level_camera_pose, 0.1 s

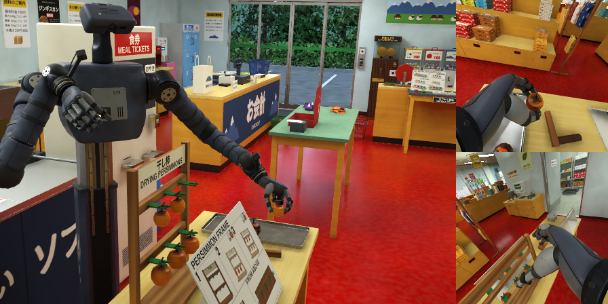R -333 249 1252, 78 62 -5, 0 -8 -100, 96, tips 15 -12 123, 21 106 124, 4 106 125, -13 107 122, -28 104 102. L 202 625 1585, 2 72 -69, -100 -3 -7, 36, tips 14 -22 124, 24 -73 125, 6 -72 125, -10 -41 57, -22 -41 51. Base. Camera 771, 1 25 97, 100 -3 0
R417562563578562495500492400096t500500500i500500500m500500500r500500500l500500500 L550656646502572431400497493036t500500500i500500500m500500500r500500500l500500500 B500500500

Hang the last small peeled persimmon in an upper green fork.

L545652641490572431401496510021t501484496i499509498m500507497
